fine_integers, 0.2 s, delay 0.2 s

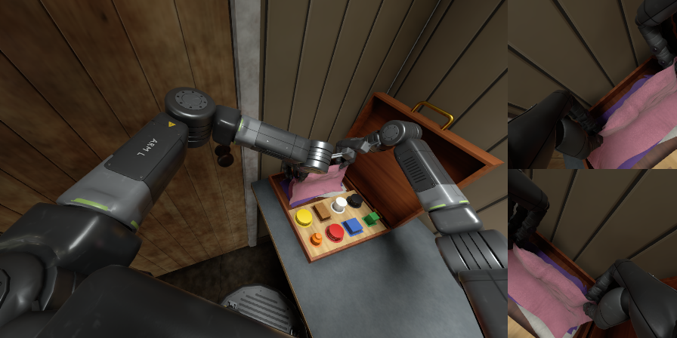R 610 -136 933, -7 3 -100, 70 72 -3, 0, tips 14 34 123, 19 46 124, 4 45 124, -13 47 121, -28 49 109. L 515 -3 921, -1 -8 -100, -89 -46 4, 0, tips 15 -32 124, 21 -45 124, 6 -46 125, -13 -47 121, -28 -49 110. Base. Head 18 48. Camera 74 23 1432, 62 21 -75, 31 -95 -1
61029,-13583,93309,-11574,-28376,60,0,1362,3410,12322,1929,4568,12389,351,4489,12447,-1280,4724,12120,-2774,4875,10934,51507,-322,92092,26308,-15896,530,0,1493,-3175,12430,2083,-4521,12379,553,-4601,12477,-1283,-4745,12117,-2761,-4926,10959,0,0,0,3158,8390

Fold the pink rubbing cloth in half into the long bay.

59530,-14732,94882,-11601,-28414,-197,0,1712,5386,11574,1930,3528,11961,494,4086,12167,-1277,4707,12111,-2765,4872,10935,50541,-1129,93283,26507,-16039,646,0,1744,-5522,11615,1939,-3524,11881,515,-4042,12127,-1278,-4768,12155,-2773,-4966,10957,-5,-2,1,3160,8388
